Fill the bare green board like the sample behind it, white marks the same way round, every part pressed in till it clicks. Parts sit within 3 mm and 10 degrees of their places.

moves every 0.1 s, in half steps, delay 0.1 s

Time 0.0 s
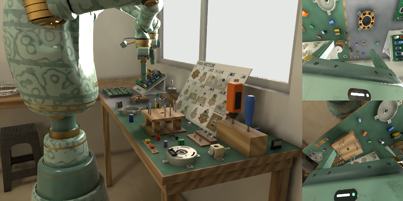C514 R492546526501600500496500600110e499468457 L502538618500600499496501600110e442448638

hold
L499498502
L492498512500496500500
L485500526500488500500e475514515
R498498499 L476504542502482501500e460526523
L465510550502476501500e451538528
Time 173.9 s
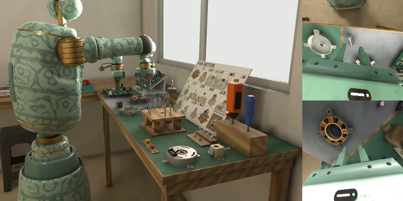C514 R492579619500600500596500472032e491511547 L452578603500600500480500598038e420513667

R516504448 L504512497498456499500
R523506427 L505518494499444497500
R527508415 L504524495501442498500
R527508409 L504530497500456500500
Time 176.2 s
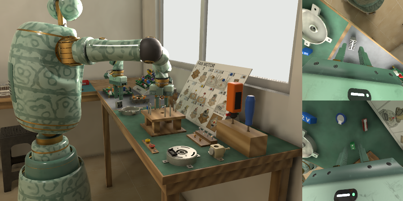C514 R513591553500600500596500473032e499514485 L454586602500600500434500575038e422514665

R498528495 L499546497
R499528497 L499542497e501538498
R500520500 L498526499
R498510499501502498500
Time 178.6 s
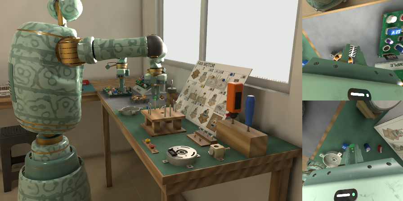C514 R505582590500600499596500471013e501512522 L455580647500600500516500599019e392519686

R482484586 L502474600502558501500
R485488570 L503476601503558499500
R490490549 L502476600501560498500
R495494524 L502476600502560501500
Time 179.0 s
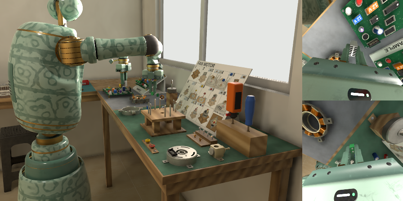C514 R502579605499600499596500471013e497511535 L455575666500600500553500585019e386519688

L502480600502558501500
R498500499 L502496598502558501500
L502516594502554501500
L503540570503542499500
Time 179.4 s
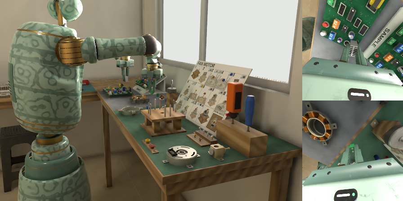C514 R501579609500600500596500471013e496511538 L456572691500600499587501550019e384522688

L503556541501526498500
L500552518501512498500
L500540504503504499500
L501520498503502499500
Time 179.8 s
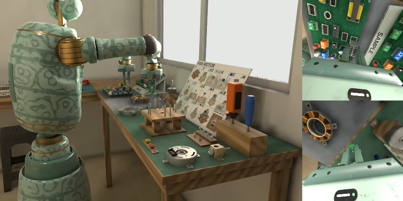C514 R501579609500600500596500471013e496511538 L456583700500600500594500535019e385528687

L501506498
hold
hold
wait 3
L500508500
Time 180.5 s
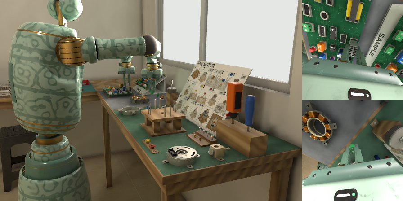C514 R501579609500600500596500471013e496511538 L456585700500600500594500534019e385529687

L500518500
L500520496
L501518494
L500516496
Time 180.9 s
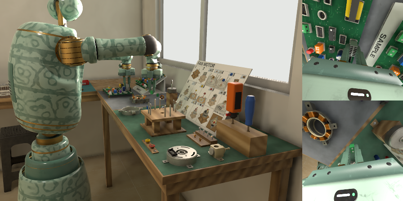C514 R501579609500600500596500471013e496511538 L456589699500600500594500534019e385530687

L499518497
L499516497
hold
L498510495499500502500
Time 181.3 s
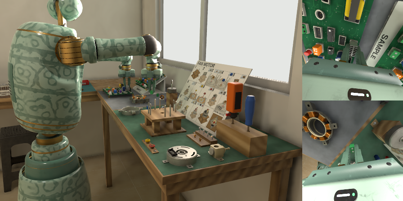C514 R501579609500600500596500471013e496511538 L456590700501600500594499534019e385531687

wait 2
L499518497
L499526497
hold
L499524497
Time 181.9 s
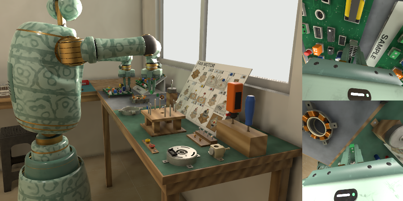C514 R501578608500600500596500471013e496511538 L456590700501600500594499534019e385531686

L499510497
L498496499
L500494500
L501492498
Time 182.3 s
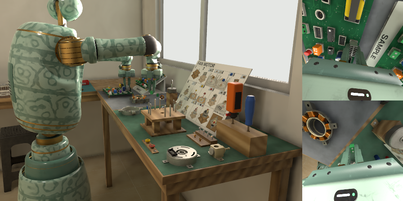C514 R501579609500600500596500471013e496512538 L456590700500600500594500534019e385531687

hold
hold
L501492498500500500513
hold
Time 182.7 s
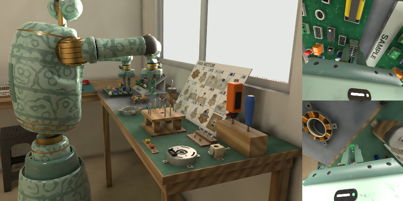C514 R501579609500600500596500471013e496511538 L456590700500600500594499534019e385531687

hold
L498500499
L498496499
L497470496
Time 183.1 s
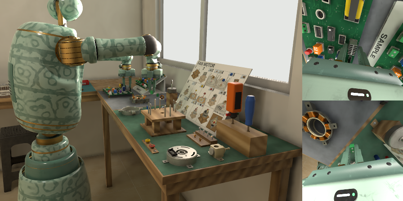C514 R501579609500600500596500471013e496511538 L457589700500600500594500534032e385531687

L493442490
L485424471
L475424449
L466448427
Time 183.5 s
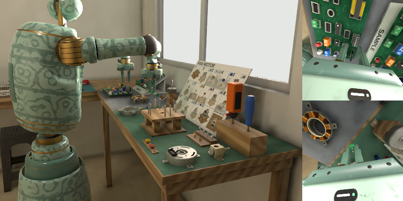C514 R501579609500600500596500471013e496511538 L454574694501600501594499534032e381524689

L456480411
L453506403
L454518401497500501500
L452524400
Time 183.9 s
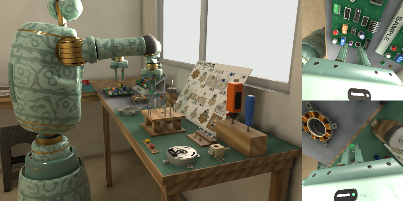C514 R501579609500600500596500471013e496511538 L444574674501600501594499534032e373523690

L454524405
L464520426
L475514449
L487508472497500501500
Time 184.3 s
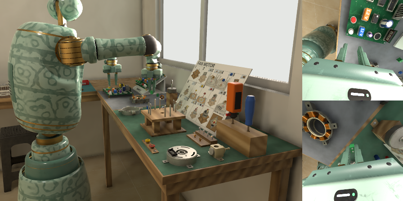C514 R501579609500600500596500471013e496511538 L436578658501600501594499534032e371524690

hold
hold
hold
B500501503
B499503511
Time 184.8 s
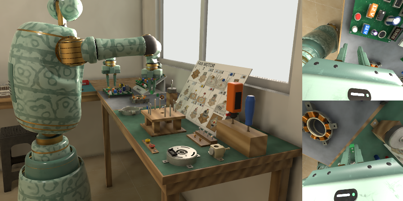C514 R501579609500600500596500471013e496511538 L436578657500600500594500534032e371524690

B498506524
B497510536
B496513547
B494515556
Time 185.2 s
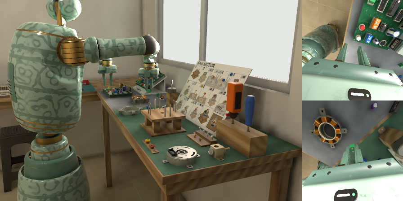C514 R493579622500600500598500479013e493511554 L424578664500600500591500542032e353524692

B493516564
R498498499501502498500 B493518570
R498498499 L498498499 B493519574
B493520576
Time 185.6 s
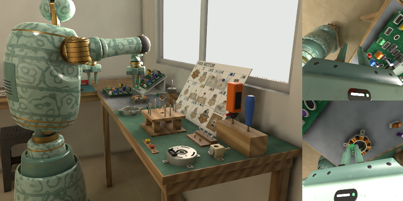C514 R469579649500600500600500498013e483511583 L393578677500600500581500559032e317524690

B493520576
B493519573
B493518568
B494516561
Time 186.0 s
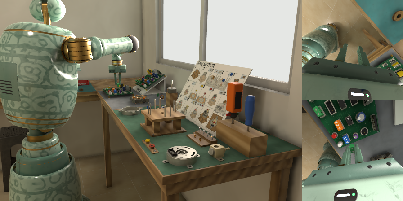C514 R437579674500600500598500521013e465511613 L356578684500600500565500576032e280524679

B495514553
B496511543
B497508531
B498505519
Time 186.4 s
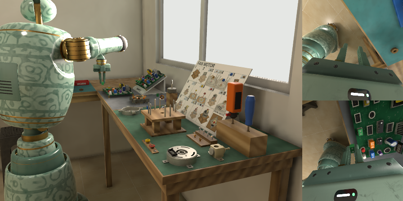C514 R412579686500600500594500535013e451511628 L331578683501600500553500585032e259524669

hold
hold
R502500501 B500500500
R506502511
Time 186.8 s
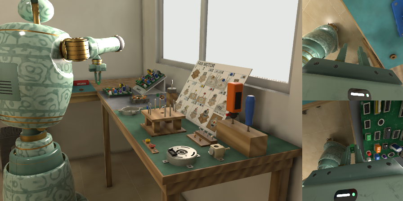C514 R409579687500600500593500537013e450511629 L328578683500600500551500586032e257524668

R508504526
R514508535
R519512544
R523518555500502500500
